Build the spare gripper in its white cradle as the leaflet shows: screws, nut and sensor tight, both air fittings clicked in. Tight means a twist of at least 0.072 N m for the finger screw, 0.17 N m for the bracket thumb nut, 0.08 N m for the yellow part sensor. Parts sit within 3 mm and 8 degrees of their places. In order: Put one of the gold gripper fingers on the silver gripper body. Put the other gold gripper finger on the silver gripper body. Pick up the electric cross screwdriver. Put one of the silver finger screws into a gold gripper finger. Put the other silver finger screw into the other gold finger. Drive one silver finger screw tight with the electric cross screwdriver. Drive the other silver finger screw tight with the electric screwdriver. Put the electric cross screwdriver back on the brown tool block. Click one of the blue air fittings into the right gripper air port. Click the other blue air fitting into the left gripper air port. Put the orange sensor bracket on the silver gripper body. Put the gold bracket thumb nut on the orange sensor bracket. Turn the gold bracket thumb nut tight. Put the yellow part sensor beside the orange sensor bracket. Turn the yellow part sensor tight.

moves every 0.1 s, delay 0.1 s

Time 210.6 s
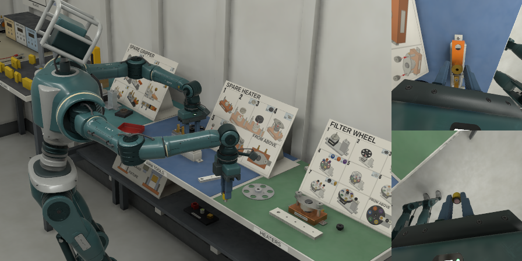C525 R527758684500600500535500406020e453712678 L498776833500600503425502434034e438713876

L500500500499446499500
L499500500500446499500
L499500500500445500500
L500500500500446500500
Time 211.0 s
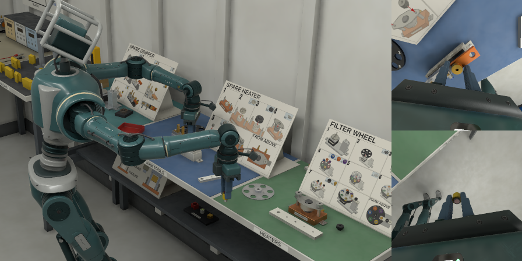C525 R527758684500600500535500406020e453712678 L498776833499600503507503400034e438713876

L500500500500446499500
L500500500500446499500
L500500500500445499500
L500500500500445499500
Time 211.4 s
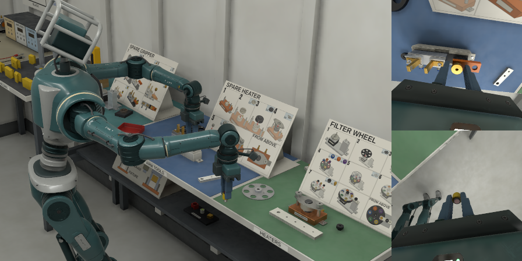C525 R527758684500600500535500406020e453712678 L498776833499600502572502431034e438713876

L500500500500446500500
L500500500500446500500
L500500500500446499500
L500500500500446499500
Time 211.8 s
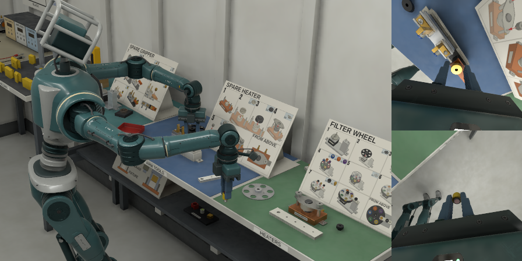C525 R527758684500600500535500406020e453712678 L498776833499600502600501506034e438713876

L500500500500450500466
L500500500500469500500
hold
hold
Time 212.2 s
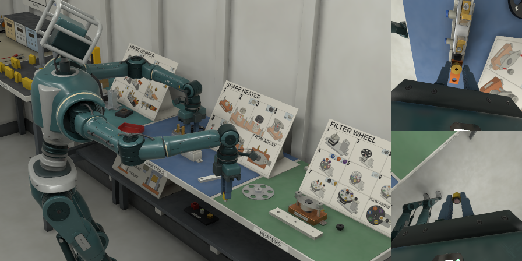C525 R527758684500600500535500406020e453712678 L498776833499600502580500560024e438713876

L500500500500500500500
hold
L500500500500504500500
L500500500500523500500
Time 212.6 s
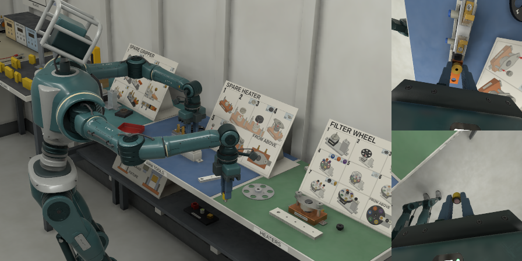C525 R527758684500600500535500406020e453712678 L498776833499600502583500555023e438713876

L500500500500544501500
L500500501500553501500
L500500500500554501500
L500500500500554501500
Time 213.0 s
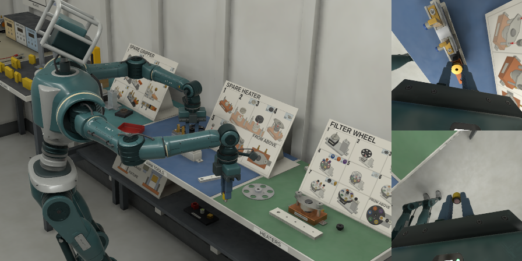C525 R527758684500600500535500406020e453712678 L498776833499600502599501489023e438713876

L500500500500554501500
L500500500501555501500
L500500500501554501500
L500500500501554501500
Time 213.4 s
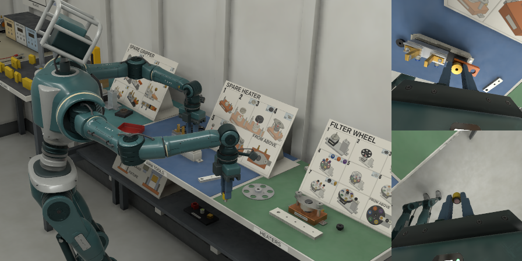C525 R527758684500600500535500406020e453712678 L498776833500600502560502420023e438713876

L500500500500555501500
L500500501501555502500
L500500501501554501500
L500500501501554501500
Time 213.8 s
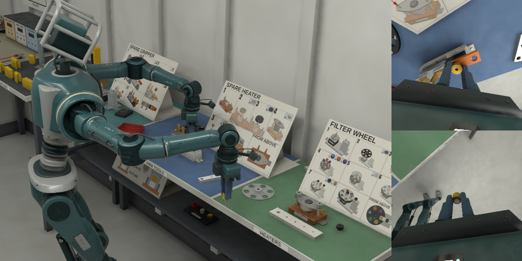C525 R527758684500600500535500406020e453712678 L498776833500600502481502402023e438714876

L500500501501555501500
L501500501500554501500
L501500500500554501500
L500500500501554500500
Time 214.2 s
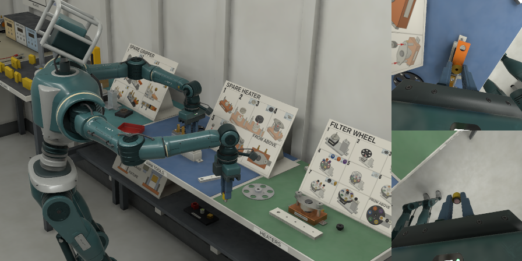C525 R527758684500600500535500406020e453712678 L498776833500600502415501448023e438714876

L500500500501554500500
L501500501500555501500
L500500500500555501500
L500500500501555501500
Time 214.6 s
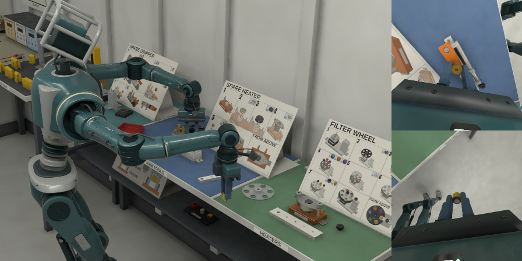C525 R527758684500600500535500406020e453712678 L498777833501600501407500537023e438715877

L500500500501554501500
L500500500500555501500
L500500500500554501500
L500500500501554501500
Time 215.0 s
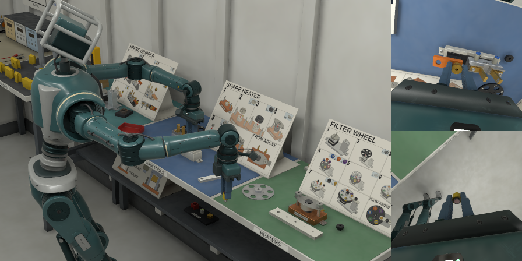C525 R527758684500600500535500406020e453712678 L498777833501600501455500589023e438715877

L500500500501554501500
L500500500501555501500
L500500500501551501500
L500500500501532501500
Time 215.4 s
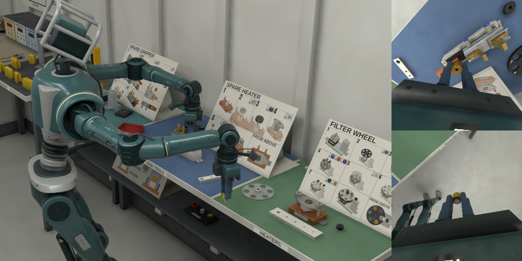C525 R527758684500600500535500406020e453712678 L498777833500600501533499594023e438715876

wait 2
L500500500500500500500
hold
L500500500500500500511
hold
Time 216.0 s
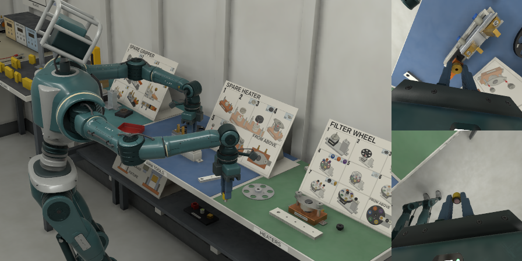C525 R527758684500600500535500406020e453712678 L498777833499600501542499591023e438715876

hold
hold
L500500500500497500500
L500500500500478500500
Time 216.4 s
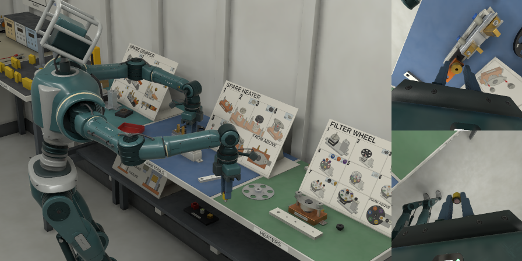C525 R527758684500600500535500406020e453712678 L498777833499600501542499591034e438715876

L500500500500458500500
L500500500500449499500e501495500
L500500500500448499500
L500500500500448499500
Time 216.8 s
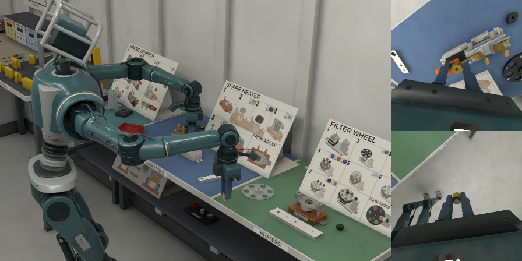C525 R527758684500600500535500406020e453713678 L498777833500600502471499596034e438714876

L500500500500448499500
L500500501500447499500
L500500500499448499500
L500500500499448499500
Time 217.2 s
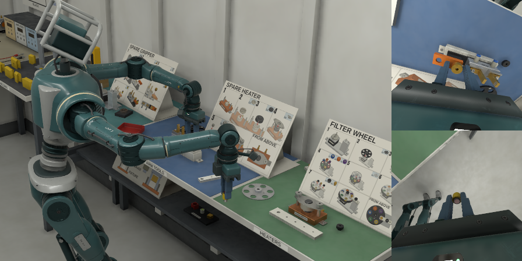C525 R527758684500600500535500406020e453713678 L498777833500600502416499555034e438714876

L500500500500448500500
L500500500500447500500
L500500500500448499500
L500500500500448499500
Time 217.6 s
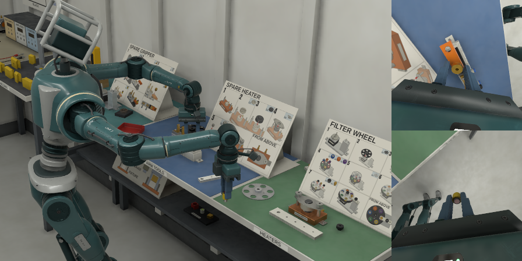C525 R527758684500600500535500406020e453713678 L498777833500600502405501469034e438713876

L500500500500448499500
L500500500500447499500
L500500500500451499466
L500500500500470500500
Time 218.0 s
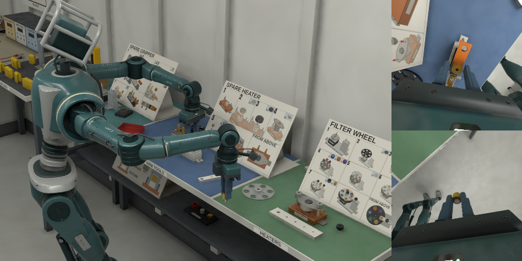C525 R527758684500600500535500406020e453713678 L498777833500600503446502416034e438713876

L500500500500489500500
hold
hold
hold
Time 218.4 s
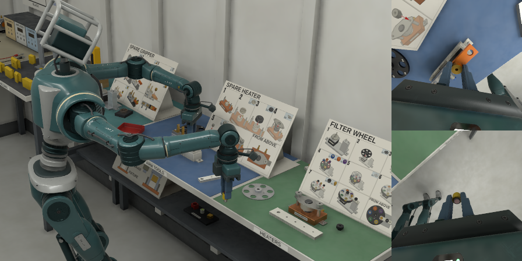C525 R527758684500600500535500406020e453713678 L498777833500600503462502407023e438713876

L500500501500504500500
L500500501500522500500
L500500501500541500500
L500500501500549501500
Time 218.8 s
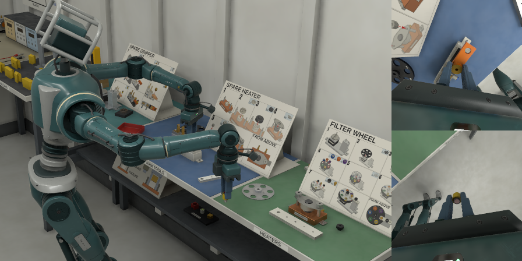C525 R527758684500600500535500406020e453713678 L498777833500600503435502424023e438713876

L500500501500550501500
L500500500500551501500
L500500500501550501500
L500500500501550500500
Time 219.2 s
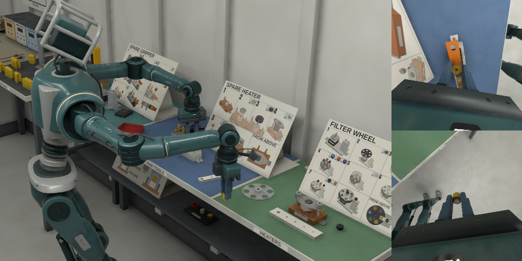C525 R527758684500600500535500406020e453713678 L498777833500600502400500500023e438714876

L500500500500551501500
L500500500500551501500
L500500500500551501500
L500500500500550501500
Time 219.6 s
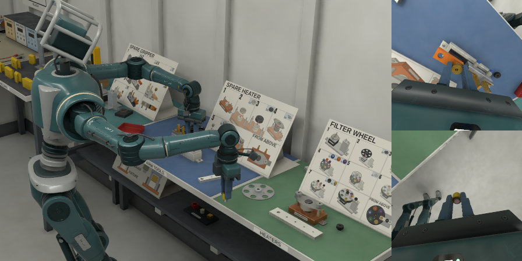C525 R527758684500600500535500406020e453713678 L498777833501600501422500563023e438714877

L500500500501551501500
L500500500501550501500
L500500500501551501500
L500500500500551501500
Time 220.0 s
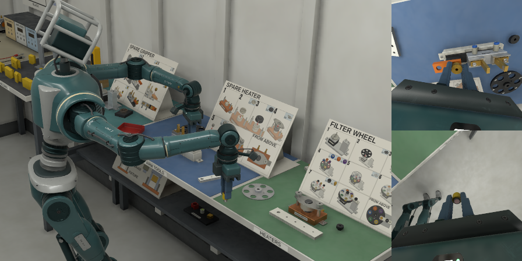C525 R527758684500600500535500406020e453713678 L498777833500600501496499600024e438715876

L500500500500548501500
L500500501500533501500
L500500501500515500500
L500500501501506500500
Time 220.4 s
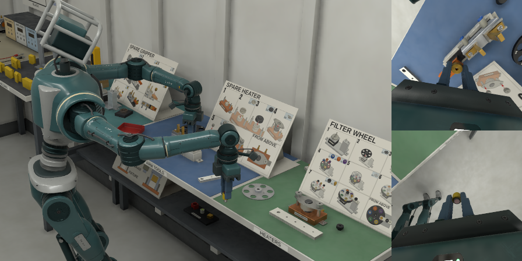C525 R527758684500600500535500406020e453713678 L498777833499600501536499593024e438715876

L500500501501505500500
L500500501500505500500
L500500501500505500500
hold
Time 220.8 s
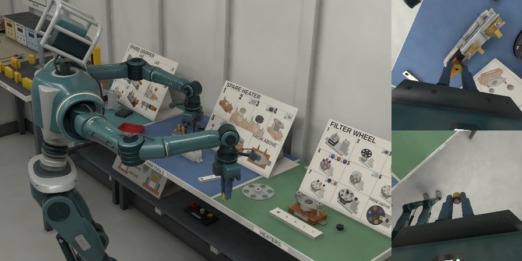C525 R527758684500600500535500406020e453713678 L498777833499600501541499591023e438715876

hold
L500501501500501500515
hold
hold
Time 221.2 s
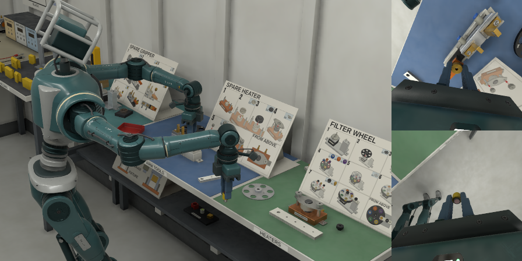C525 R527758684500600500535500406020e454713678 L498777833499600501542499591037e438715876

hold
L500499499
L500497499
L500495500
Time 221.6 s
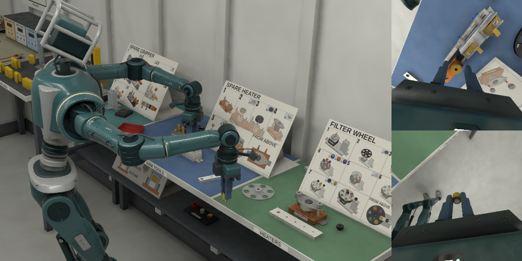C525 R527758684500600500535500406020e453713678 L498776833499600501543499591038e438715876

L500491500
L500486500
L500480499
L499477499
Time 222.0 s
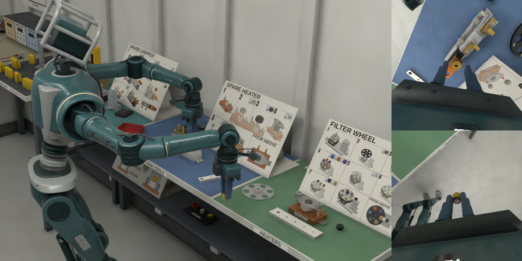C525 R527758684500600500535500406020e453713678 L498770833499600501542499591038e438712876

L499478499
L500483500
L500491500
hold
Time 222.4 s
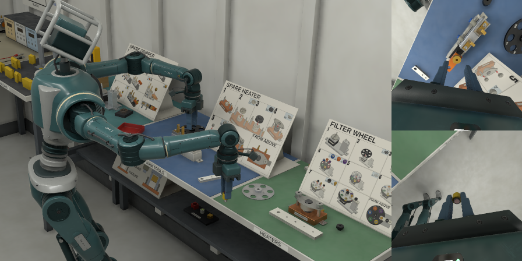C525 R527758684500600500535500406020e453713678 L498763833499600501542499591038e438708876

L500500500
hold
R500500501500499500500 L500499501
R499500508500494500500 L497494509
R497500517500487500500 L493487519
R495500527500478500500 L489478531500500499500
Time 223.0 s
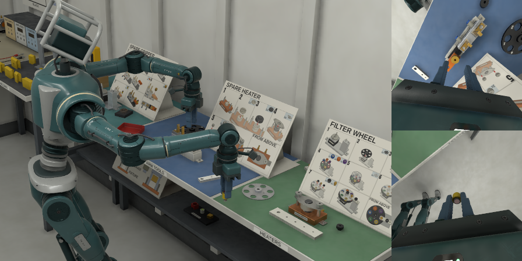C525 R527758688500600500544500410020e453713678 L497760837499600501542499591038e436707880

R494500535500472500500 L487472539
R494500538500470500500 L485470542e479483531
R495501539500470500500 L485471541
R495501538501470500500 L488477533499500500500
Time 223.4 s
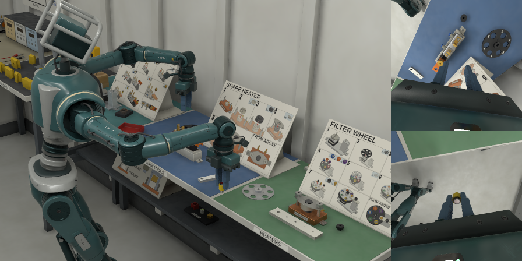C525 R524758704500600500579500438020e454712678 L490747854500600501542499591038e427700893

R494501538501470500500 L492484523
R494501538500470500500 L496491512
R494501538500470500500
R494500538500470500500
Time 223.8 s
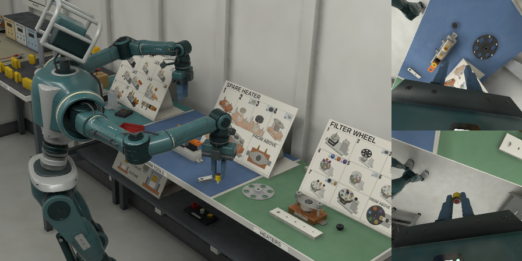C525 R521759721500600500598500480020e458713682 L488743861500600500542500591038e423699897

R494500538500470500500
R495501538500470500500
R495501539500470500500
R494501539500470500500e514497516 Le500501500
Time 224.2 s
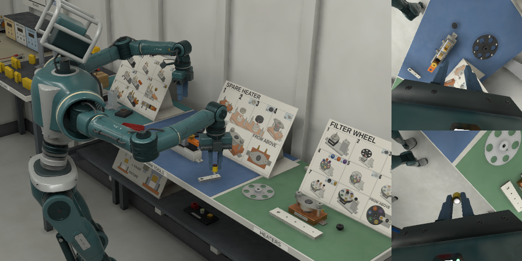C525 R519759738500600500596500527020e464714688 L488743861500600500542500591038e423699897

R494501538500470500500
R494500538500469500500
R494500538500470500500
R494500538501470500500
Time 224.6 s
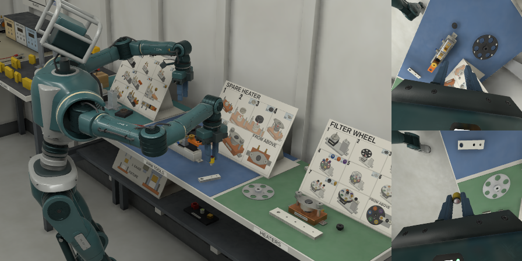C525 R516759755500600500574500567020e470713696 L488743861500600500542500591038e423699897

R494501538501470500500
R494501538500470500500
R495501538500470500500
R495501538500470500500
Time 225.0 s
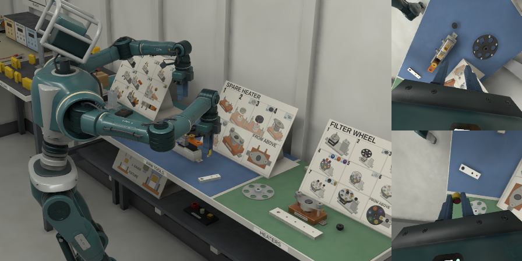C525 R513760774500600500530500595020e476713707 L488743861500600500542500591038e423699897

R494501538500470500500
R494500538500470499500
R494500539500469499500
R494501539500469500500
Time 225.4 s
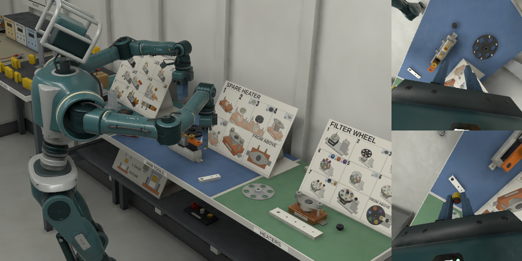C525 R511760788500600500490500599020e481713720 L488743861500600500542500591038e423699897

R494501539500469500500
R494500538500470500500
R494500538500470500500
R494500538500470499500
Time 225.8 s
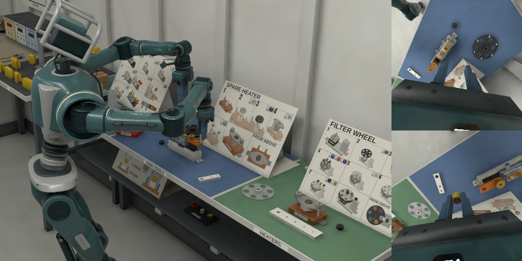C525 R508761806499600500446500584020e483713736 L488743861500600500542500591038e423699897

R495501537500470499500
R495504534500473500500
R496507528500478500500
R497512520501484500500
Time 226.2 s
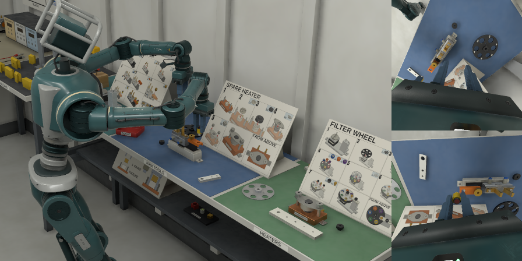C525 R506763821500600500415500553020e482713750 L488743861500600500542500591038e423699897

R498515512501490500500 L500500500
R499515505
R500512501
R500507500
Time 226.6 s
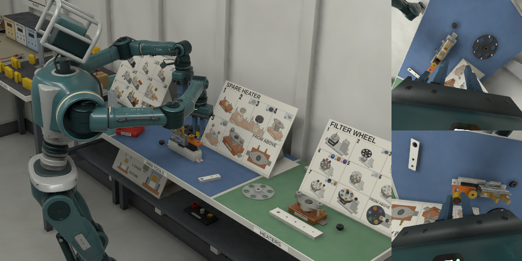C525 R505768824500600500412499548020e481716752 L488743861500600500542500591038e423699897

hold
hold
hold
R500502499
R500504499
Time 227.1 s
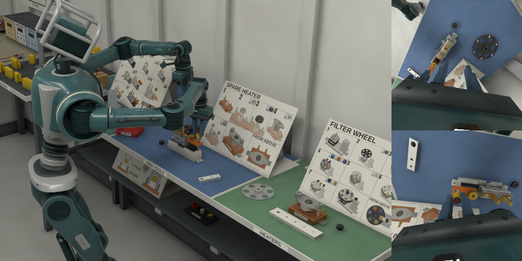C525 R505770823500600500412500548020e481716752 L488743861500600500542500591038e423699897

R500507500499500499500
R500509500
R499508500
R500507500
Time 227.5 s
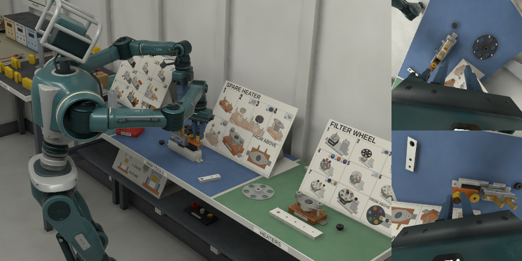C525 R505773823500600499412501548020e481718752 L488743861500600500542500591038e423699897

R500505500
R500504500
hold
hold
R500502500500523500500
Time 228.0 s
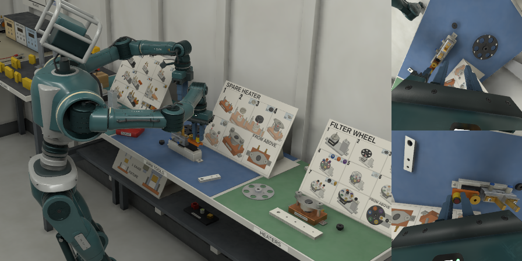C525 R505774823500600500412500548020e481719752 L488743861500600500542500591038e423699897

R500502500500546500500
R500502500500554500500
R500502500500554500500
R500502500500555499500
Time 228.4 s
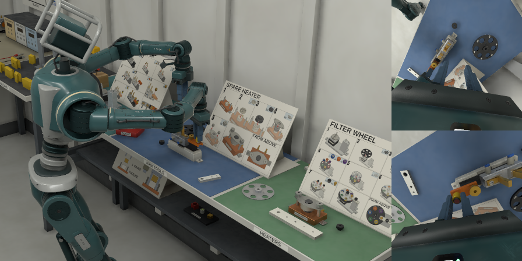C525 R505774824500600499478501597020e481719753 L488743861500600500542500591038e423699897

R500502500501555499500
R500502500501556500500
R501502500500556500500
R501502500500555500500
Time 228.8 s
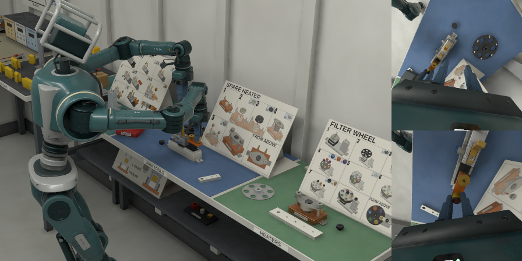C525 R505774824500600499557501582020e481720753 L488743861500600500542500591038e423699897

R501502500501555499500
R501502500501555499500
R501502500500555500500
R501502500500555500500
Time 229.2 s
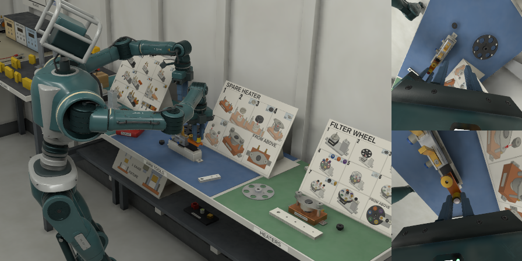C525 R505774824499600500599501513020e481721754 L488743861500600500542500591038e423699897

R501502499500555499500
R501502499500555499500
R501502499500555499500
R501502499500555499500
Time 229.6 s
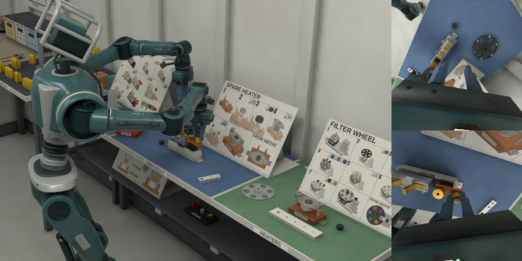C525 R505774824500600500583500444020e481722753 L488743861500600500542500591038e423699897

R501502499500555499500
R501502499500555499500
R500502499500555500500
R500502499500555500500
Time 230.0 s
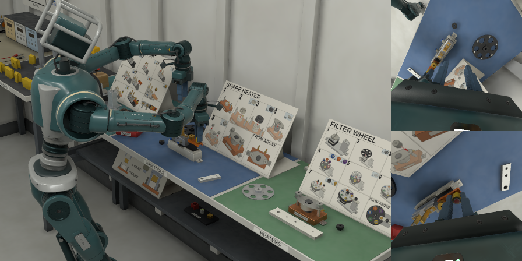C525 R506774824500600500515500401020e481724753 L488743861500600500542500591038e423699897

R500502499500556500500
R500502499500555500500
R500502499500555500500
R500502499500555500500
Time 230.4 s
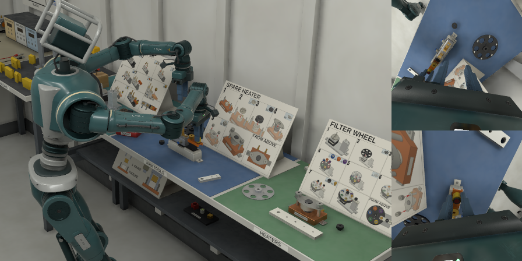C525 R506774823500600500430500429020e480725753 L488743861500600500542500591038e423699897

R500502499500555500500
R500502500500555499500
R500502500500552499500
R500502500500533500500
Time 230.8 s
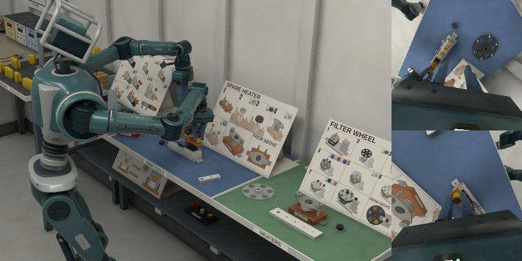C525 R505774823500600500400500491020e480727753 L488743861500600500542500591038e423699897

hold
hold
R500502500500501499500
hold
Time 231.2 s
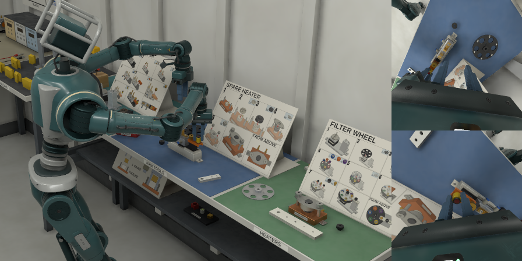C525 R505774823500600500400500502020e480728754 L488743861500600500542500591038e423699897

hold
R500502500500500500511
hold
hold
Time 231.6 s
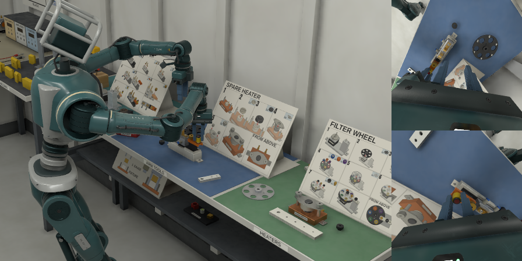C525 R505775823500600500400500502029e480728754 L488743861500600500542500591038e423699897

hold
R500500500500496500500
R501500500500477500500
R501499500500457500500
